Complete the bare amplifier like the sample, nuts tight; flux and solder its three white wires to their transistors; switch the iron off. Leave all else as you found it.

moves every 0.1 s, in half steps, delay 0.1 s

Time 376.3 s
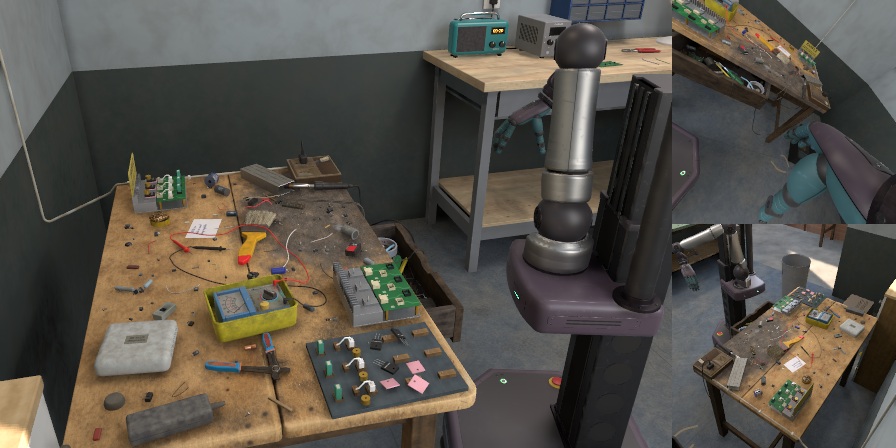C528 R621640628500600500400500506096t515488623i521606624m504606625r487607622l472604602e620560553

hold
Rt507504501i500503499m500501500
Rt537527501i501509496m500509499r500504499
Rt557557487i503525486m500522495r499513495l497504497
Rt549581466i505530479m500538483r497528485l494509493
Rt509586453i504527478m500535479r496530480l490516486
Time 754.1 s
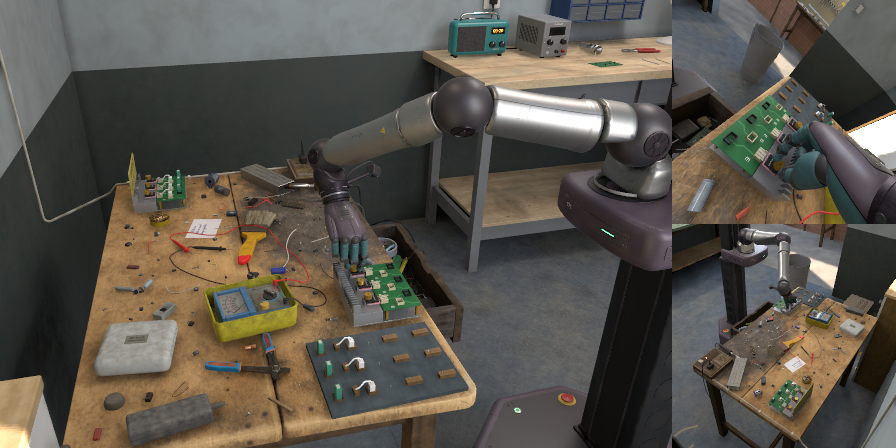C528 R505664520500600500537500407000t507540624i525556626m507545570r490542562l478541556e552572496

Rt510508498
Rt510509497i497491496
Ri496490496
Rt510510496
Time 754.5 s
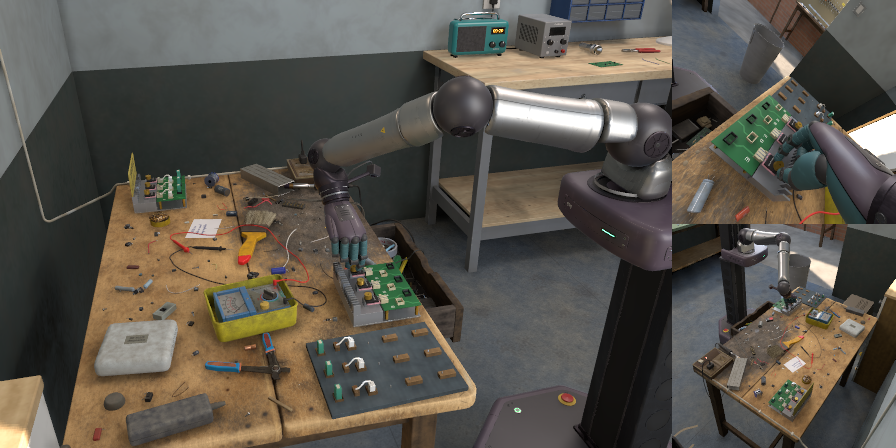C528 R505664520500600500537500407000t509538625i523558626m507545570r490542562l478541556e552572496

Rt510511496i497488496
hold
hold
Rt504499500i498500500
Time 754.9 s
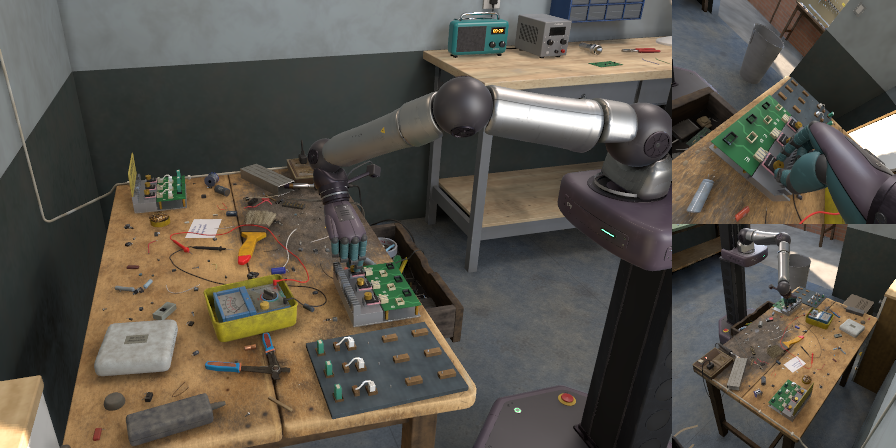C528 R505664520500600500537500407001t513536625i518560626m507545570r490542562l478541556e552572496

Rt503496500i498503500
Rt503495499i498504499
Rt498497499i501503499
Rt492499500i506501500
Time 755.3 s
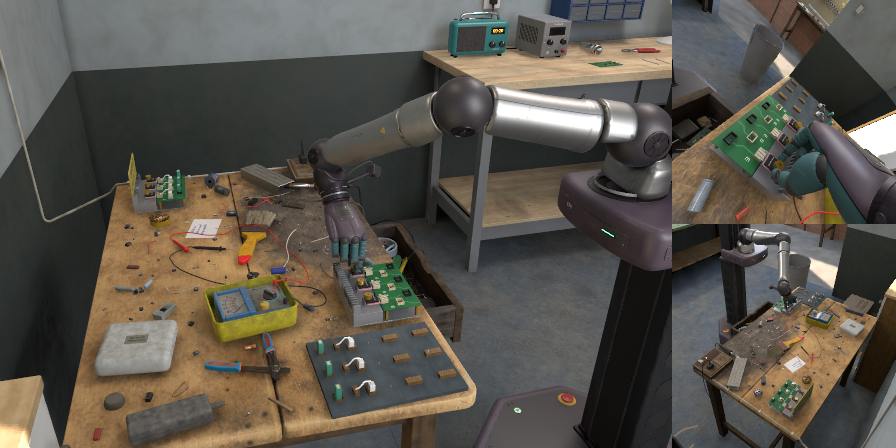C528 R505664520500600500537500407007t517532624i516563626m507545570r490542562l478541556e552572496

Rt488503500i510497500
Rt489506500i510495500
Rt495507500i505494500
Rt503509499i499491498
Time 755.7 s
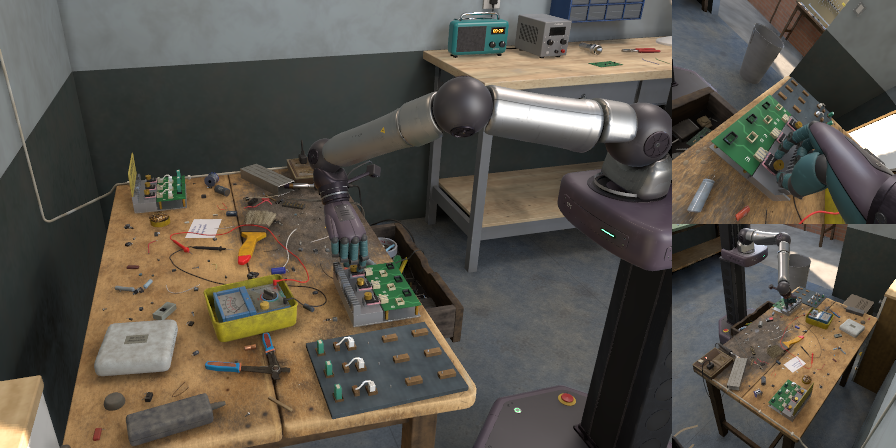C528 R505664520500600500537500407004t506534624i526561626m507545570r490542562l478541556e552572496

Rt509512499i495488497
Rt510511498i495488496
Rt510507499i496492497
Rt510507498
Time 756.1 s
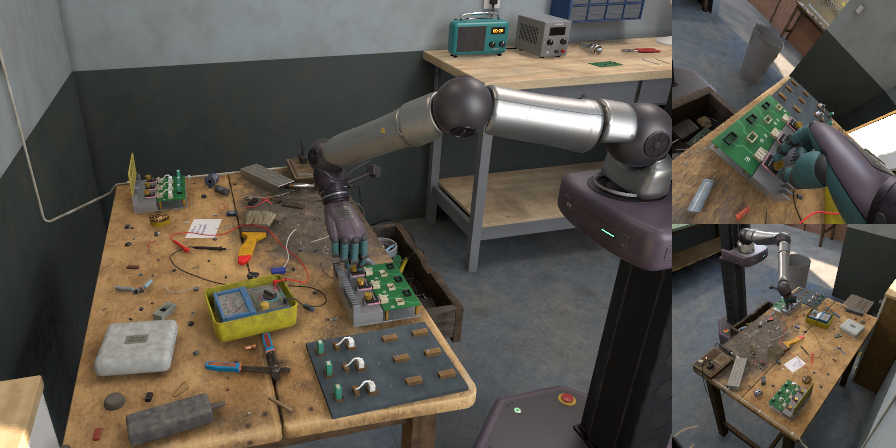C528 R505664520500600500537500407000t507540625i525556626m507545570r490542562l478541556e552572496

Ri496491496
Rt510509497i496490496
Ri495490496
Rt510511496
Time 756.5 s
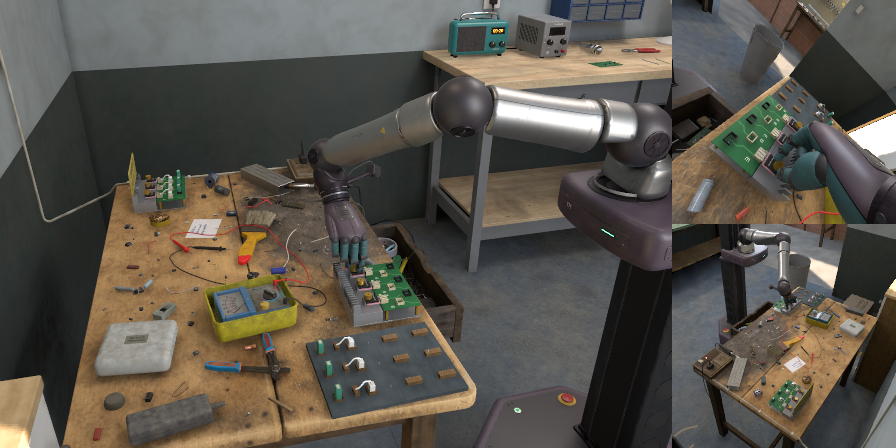C528 R505664520500600500537500407000t509538625i522558626m507545570r490542562l478541556e552572496

Rt510512496i497488496
Rt509513495
hold
Rt504508497i500491497
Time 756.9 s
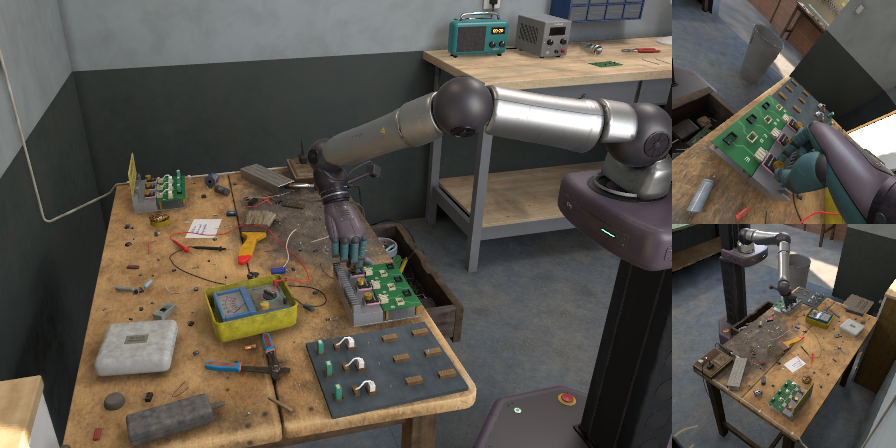C528 R505664520500600500537500407001t514536625i516560626m507545570r490542562l478541556e552572496

Rt503500499i499499499
Rt503495500i499504500
hold
Rt501497500i500503500
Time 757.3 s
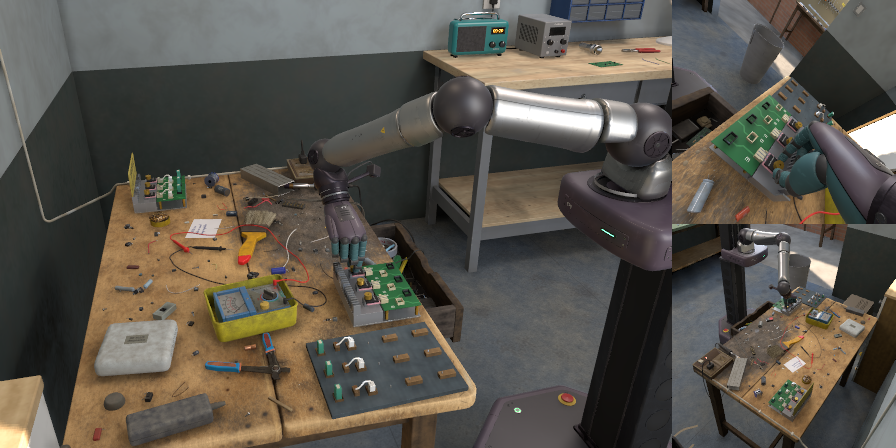C528 R505665520500600500537500407004t516534624i515561626m507545570r490542562l478541556e552572496

hold
Rt499499500
Rt499500500i500499500
Ri500499500m500500502r500500502l500500501
Rt499499500i500500499m500499504r500498504l500500502
Rt499499500
